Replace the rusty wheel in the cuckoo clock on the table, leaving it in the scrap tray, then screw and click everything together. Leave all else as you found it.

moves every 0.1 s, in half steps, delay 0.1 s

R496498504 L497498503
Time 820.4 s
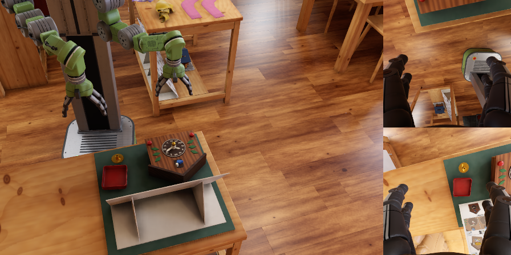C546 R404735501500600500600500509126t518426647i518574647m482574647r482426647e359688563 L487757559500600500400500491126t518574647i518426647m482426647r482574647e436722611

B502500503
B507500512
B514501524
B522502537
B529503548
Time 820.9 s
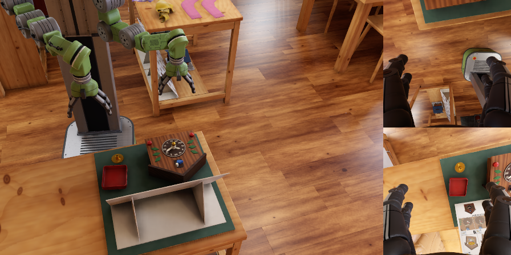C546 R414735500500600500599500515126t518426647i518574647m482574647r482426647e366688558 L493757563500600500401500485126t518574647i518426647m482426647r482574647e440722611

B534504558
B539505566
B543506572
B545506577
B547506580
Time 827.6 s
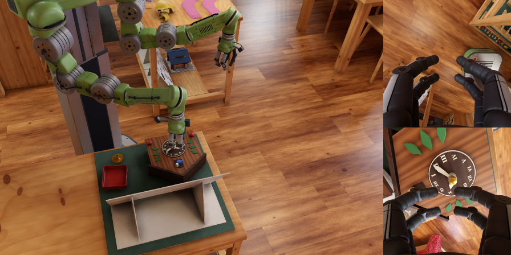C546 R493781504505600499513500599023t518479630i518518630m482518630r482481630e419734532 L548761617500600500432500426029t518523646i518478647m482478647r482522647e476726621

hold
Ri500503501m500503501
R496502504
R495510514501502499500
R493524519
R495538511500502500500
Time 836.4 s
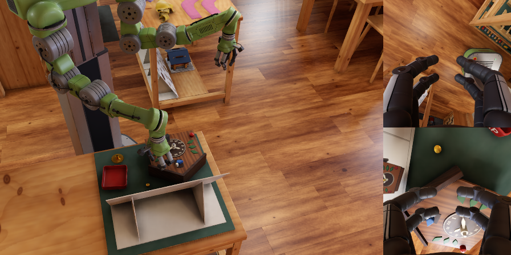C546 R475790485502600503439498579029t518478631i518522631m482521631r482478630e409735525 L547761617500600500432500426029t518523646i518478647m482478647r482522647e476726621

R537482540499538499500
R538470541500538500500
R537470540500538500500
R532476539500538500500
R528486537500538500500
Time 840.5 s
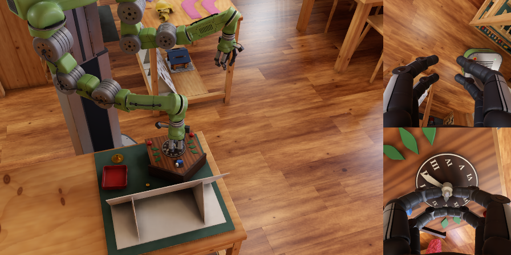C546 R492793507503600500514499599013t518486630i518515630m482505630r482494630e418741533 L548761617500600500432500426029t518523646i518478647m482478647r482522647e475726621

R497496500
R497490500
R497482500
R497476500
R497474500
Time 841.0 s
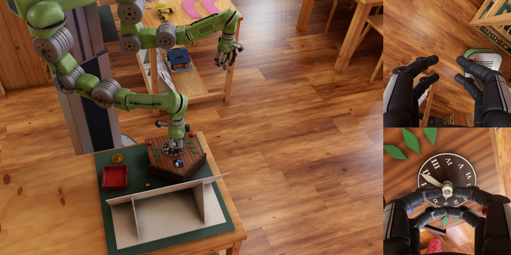C546 R492790507503600500514499599013t518487630i518515631m482504630r482494631e419740533 L547761617500600500432500426029t518523646i518478647m482478647r482522647e475726621

R491468497
R481458491
R458464474
R431482454
R410502440i500483490m500485490
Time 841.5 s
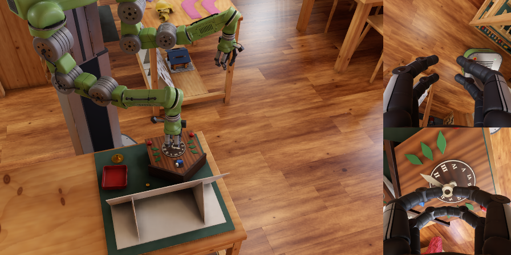C546 R485782502504600500515499599012t518487630i518515631m482504630r482494631e413738532 L548761617500600500432500426029t518523646i518478647m482478647r482522647e475726621

R405514435
R405520435
R403522436e446510493
R403524436e450508494
R405524438e455510496
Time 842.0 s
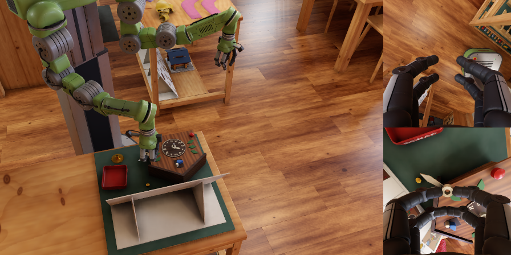C546 R461787484504600501514499599012t518487630i518515631m482504630r482494631e398741530 L547761617500600500432500426029t518523646i518478647m482478647r482522647e476726621

R405524438e459512494
R405522435499500501500e463506493 Le501502499
R405522435
R406522436
R405524438
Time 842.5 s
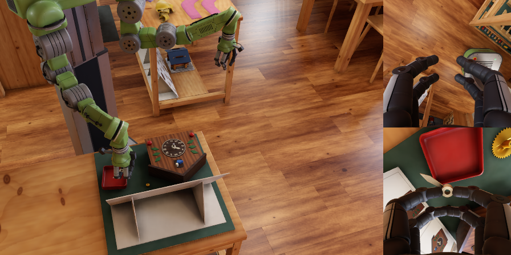C546 R437793467504600501514499599012t518487630i518515631m482504630r482494631e388743527 L547761617500600500432500426029t518523646i518478647m482478647r482522647e476726621

R406522436
R406522436
R406522436
R405522438
R406520439t500509495i500483489
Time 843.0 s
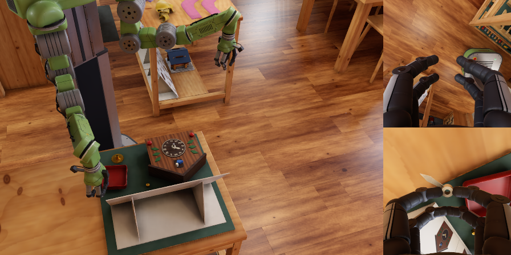C546 R413799450504600501514499599012t518487630i518515631m482504630r482494631e382745521 L547761617500600500432500426029t518523646i518478647m482478647r482522647e476726621

R410526440
R419536446
R438544458
R462548476
R483542489
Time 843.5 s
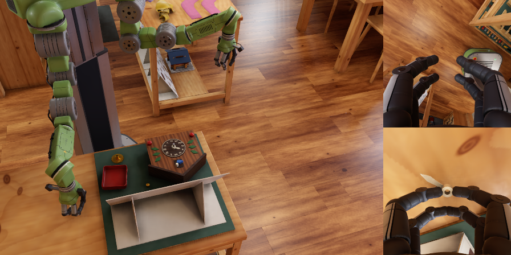C546 R395809437504600501514499599012t518487630i518515630m482504630r482494631e378746512 L547761616500600500432500426029t518523646i518478647m482478647r482522647e476726621

R494530497
R499516501497500500500
hold
hold
hold
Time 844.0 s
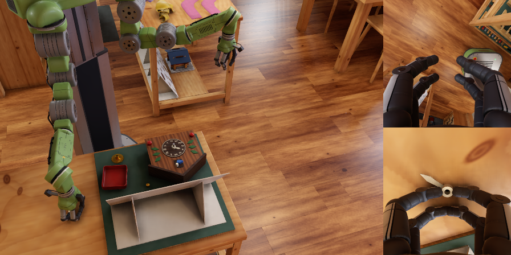C546 R394814437503600500514500599012t518487630i518515630m482504630r482494631e378748513 L547761616500600500432500426029t518523646i518478647m482478647r482522647e476726621

hold
Rt500505498i500491495m500492495r500509495
R500500500t500501500i500499500m500499500r500501500
Rt500499500i500501500m500501500r500499500
R499498501t500498500i500502500m500501500r500499500
Rt500497499i500502499m500502499r500498499
R499494501t500497499i500502499m500502499r500498499
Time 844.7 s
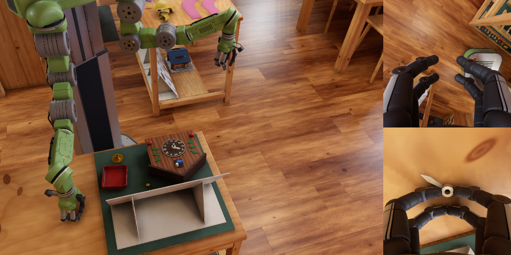C546 R394814437503600500514500599017t518485631i518517631m482506631r482492631e378748513 L547761616500600500432500426029t518523646i518478647m482478647r482522647e476726621

R497478500t500492500i500508500m500512500r500488500
R500460503m500515500r500487500
R517444514t500496500i500505500
R539438529i500500499
R562446545500502500500t500501500i500498500
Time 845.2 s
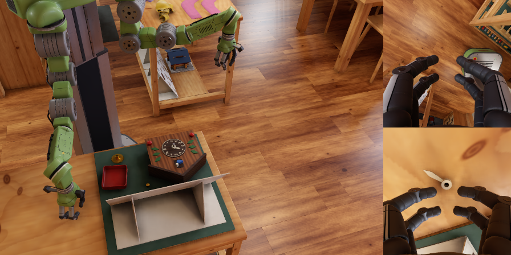C546 R395807437503600499514500599031t518477631i518524631m482519630r482480631e378746514 L547761616500600500432500426029t518523646i518478647m482478647r482522647e476726621

R579464556
R588478564503502500500
R591482564503502500500
R590484562
R588484561501502499500
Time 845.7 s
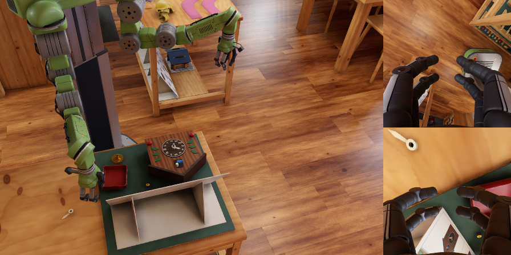C546 R418797453503600499516501599029t518478631i518522631m482522630r482478631e384746524 L547761617500600500432500426029t518523646i518478647m482478647r482522647e476726621

R588484564501502499500
R588482564501502499500
R588484561501502499500
R588484561501502499500
R588484561501502499500
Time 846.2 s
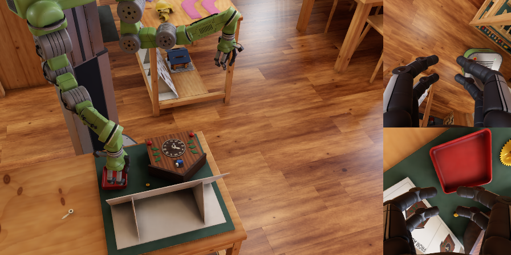C546 R441793470502600499518501598028t518478631i518522631m482522630r482478631e391746528 L547761617500600500432500426029t518523646i518478647m482478647r482522647e476726621

R588482561501502499500
R587482562501502499500
R585482561501502499500
R587482560
R585482561501502499500
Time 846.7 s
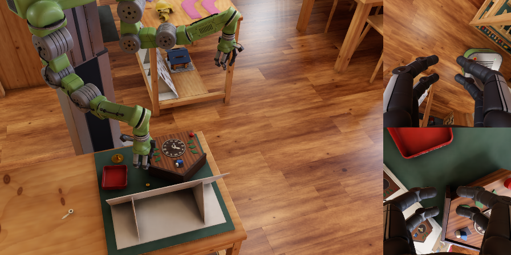C546 R464788486502600499520500598028t518478631i518522631m482522630r482478631e402743530 L547761617500600500432500426029t518523646i518478647m482478647r482522647e476726621

R587482562
R585486561500502497500
R581494557500502497500
R571504550
R551520534500502497500
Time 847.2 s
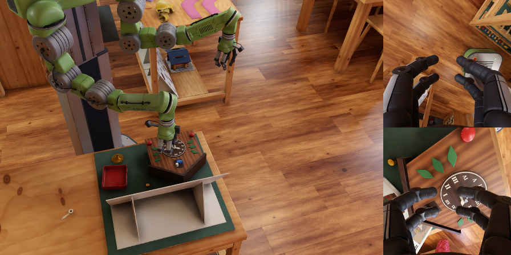C546 R484786501502600499522501598028t518478631i518522631m482522630r482478631e414741532 L548761617500600500432500426029t518523646i518478647m482478647r482522647e476726621

R529532519
R509524508
R499508501
hold
R496500499500500500500
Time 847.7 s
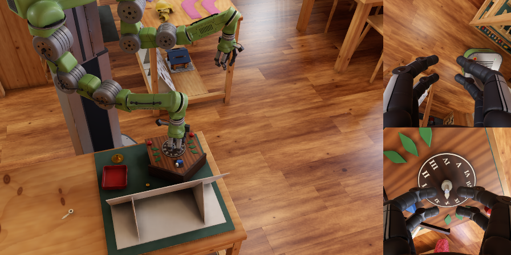C546 R492791507503600499523500597028t518478631i518522631m482522630r482478631e419742533 L547761617500600500432500426029t518523646i518478647m482478647r482522647e475726621

hold
hold
R497508500
R497518500
R497522500
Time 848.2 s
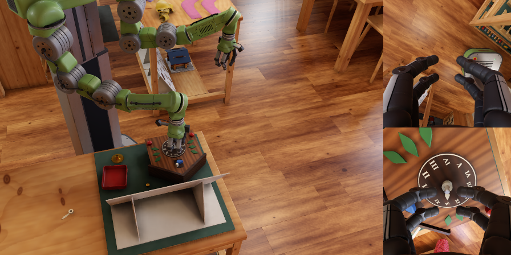C546 R492791507503600499523500597028t518478631i518522631m482522630r482478631e419743533 L548761617500600500432500426029t518523646i518478647m482478647r482522647e476726621

R497518500
R499508501501500499500
hold
hold
hold
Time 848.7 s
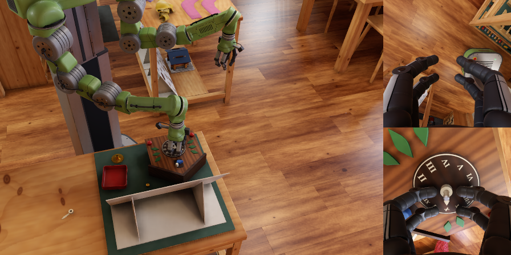C546 R492795507503600500523500597028t518478631i518522630m482522630r482478631e419744533 L548761617500600500432500426029t518523646i518478647m482478647r482522647e476726621

Rt500505500i500495500m500495500r500505500
hold
Rt500505500i500495500m500495500r500505500
Rt500503500i500495500m500495500r500505500
Rt500502500i500495500m500495500r500505500
Rt500502500i500495500m500495500r500505500
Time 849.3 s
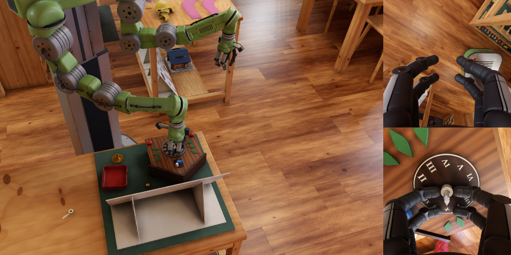C546 R492795507503600500523500597016t518484631i518516631m482515631r482485631e419744533 L548761617500600500432500426029t518523646i518478647m482478647r482522647e476726621

Rt500498500i500501500m500495500r500505500
Rm500495500r500505500
Rm500495500r500505500
Rm500495500r500505500
Rm500495500r500505500
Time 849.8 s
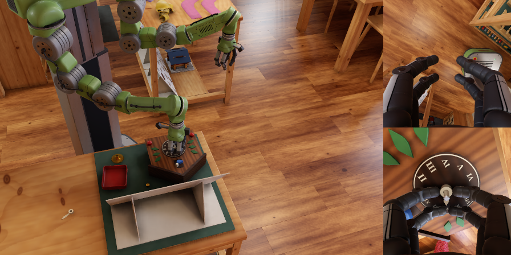C546 R492795507503600500523500597018t518482631i518516631m482508631r482492631e419744533 L548761617500600500432500426029t518523646i518478647m482478647r482522647e476726621

Rt500504499i500496498m500497498r500503498
Rt500509497i500489495m500492494r500509494
Rt500512494i500484491m500486490r500514489
Rt500511494i500484492r500514490
R497496500m500486492r500514491
